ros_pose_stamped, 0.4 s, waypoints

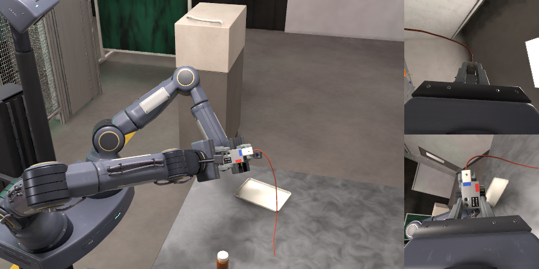R 528 166 253, 29 89 -35, 42 -45 -79, 39. L 578 208 265, 54 -57 62, -43 45 79, 21. Camera 936 -812 951, -39 77 -50, 90 45 0
right_pose: {position: {x: 0.5283, y: 0.1660, z: 0.2531}, orientation: {x: -0.814, y: -0.104, z: -0.246, w: 0.515}}
right_gripper: {position: 0.0393}
left_pose: {position: {x: 0.5775, y: 0.2078, z: 0.2646}, orientation: {x: 0.406, y: 0.161, z: 0.333, w: 0.836}}
left_gripper: {position: 0.0215}

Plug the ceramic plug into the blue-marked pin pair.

right_pose: {position: {x: 0.5269, y: 0.1656, z: 0.2529}, orientation: {x: -0.814, y: -0.106, z: -0.244, w: 0.516}}
right_gripper: {position: 0.0000}
left_pose: {position: {x: 0.5777, y: 0.2073, z: 0.2645}, orientation: {x: 0.405, y: 0.162, z: 0.333, w: 0.836}}
left_gripper: {position: 0.0445}
